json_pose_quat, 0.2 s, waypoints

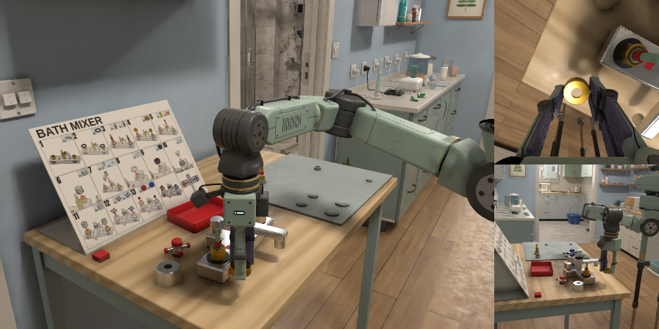R 652 206 80, 0 0 -100, 33 -94 0, 37. Base. Camera 404 788 495, 35 -87 -34, -93 -38 0
{"arm": {"position": [0.652, 0.206, 0.080], "rotation": [0.002, 0.986, 0.168, 0.000], "gripper": 0.037}, "base": [0.000, 0.000, 0.000]}

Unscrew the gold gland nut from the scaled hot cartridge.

{"arm": {"position": [0.646, 0.210, 0.040], "rotation": [0.000, 0.994, 0.106, -0.001], "gripper": 0.028}}
